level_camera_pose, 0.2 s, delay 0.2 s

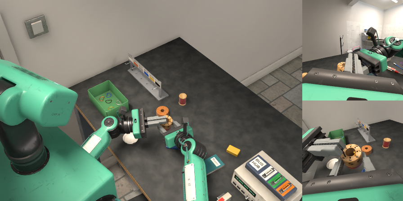R 41 1081 899, -45 31 84, 88 0 47, 49. L 29 1023 874, 99 -14 5, 8 19 -98, 4. Camera 1210, -1 72 69, 100 2 0
R510770475455531584588500547049 L507756469599486505508519402004

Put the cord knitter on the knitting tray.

R510770475455531584588500547039 L507757469599486505508519402000
